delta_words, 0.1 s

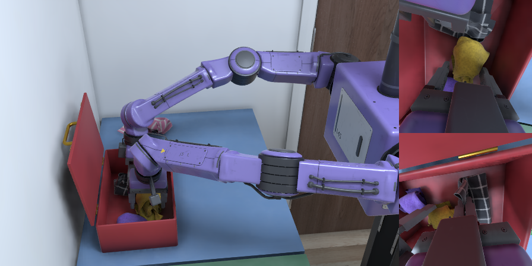R -215 841 973, -15 96 -22, -14 20 97, 7. L -159 842 880, -11 98 19, 99 9 10, 74. Base. Camera 890, -1 57 82, 100 2 0

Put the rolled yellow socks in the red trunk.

R right 0 close 2 L left 3 up 1 tipnear 1 open 12 B500500500
